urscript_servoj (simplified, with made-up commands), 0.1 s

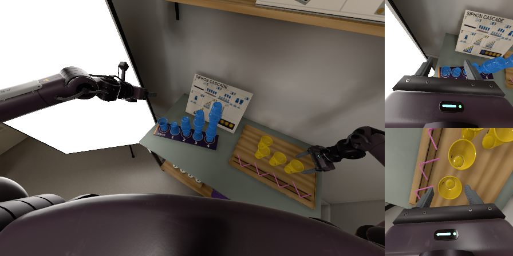R joints 46 66 -65 47 -73 12 158, 407 -557 886, 0 25 -97, 100 -2 0, 77. L joints 109 74 -117 113 -33 -15 -75, 598 272 1149, 72 -22 -66, -29 -96 0, 78. Torso joints 864. Base. Camera 127 5 1564, 56 5 -83, 9 -100 0
right: servoj([0.8017, 1.1585, -1.1309, 0.8246, -1.2663, 0.2138, 2.7507])
right: rq_move(75)
left: servoj([1.8968, 1.2948, -2.0388, 1.9800, -0.5767, -0.2641, -1.3095])
left: rq_move(75)
set_torso([0.864])
set_base([0.000, 0.000, 0.0000])

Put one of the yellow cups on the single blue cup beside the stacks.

right: servoj([0.8073, 1.1525, -1.1335, 0.8142, -1.2690, 0.2137, 2.7459])
set_base([0.000, 0.000, -0.0003])
